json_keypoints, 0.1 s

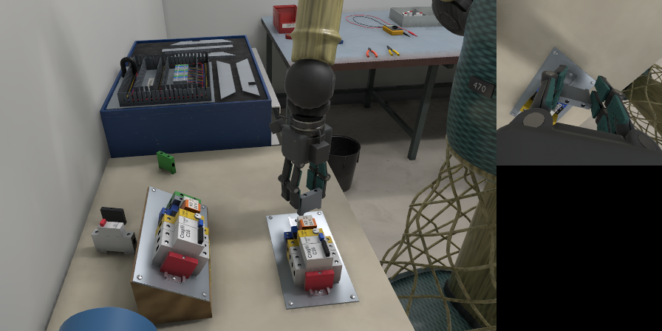R 576 -3 72, -1 0 -100, -97 -22 1, 50. Base. Camera 858 577 553, -23 -80 -55, -96 29 -2
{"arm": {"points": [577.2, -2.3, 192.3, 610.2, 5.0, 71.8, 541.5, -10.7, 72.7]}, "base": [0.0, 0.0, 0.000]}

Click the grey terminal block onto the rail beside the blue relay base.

{"arm": {"points": [593.0, 23.0, 191.1, 622.2, 19.5, 71.0, 562.9, 25.9, 71.2]}, "base": [0.1, 0.0, 0.000]}
